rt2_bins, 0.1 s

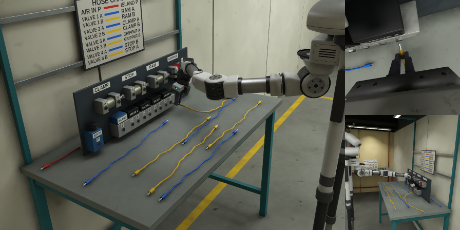R 926 -105 64, 30 0 -95, -1 -100 0, 12. Base. Camera -54 1337 769, 53 -75 -41, -83 -56 -4

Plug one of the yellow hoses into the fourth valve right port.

0 130 128 128 128 128 128 255 128 128 128
